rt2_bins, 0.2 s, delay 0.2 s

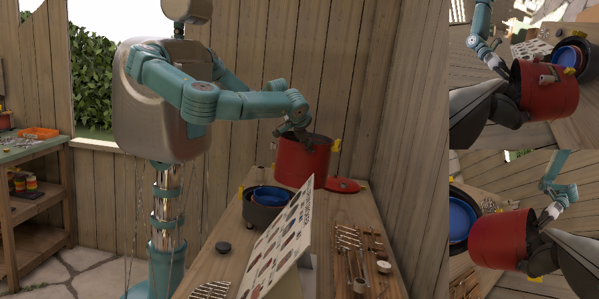R 550 -45 1098, 51 27 -81, -37 92 8, 0, tips 16 41 124, 22 51 126, 5 53 125. L 488 132 1097, 57 10 -82, -27 96 -7, 0, tips 15 -42 123, 21 -52 125, 4 -54 125. Base. Camera 663 -1216 1401, -32 91 -27, 94 35 6

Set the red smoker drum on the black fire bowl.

0 116 111 126 129 128 145 255 128 128 128 128 128 128 128 128 128 106 105 125 128 127 146 255 128 128 128 128 128 128 128 128 128 128 128 128
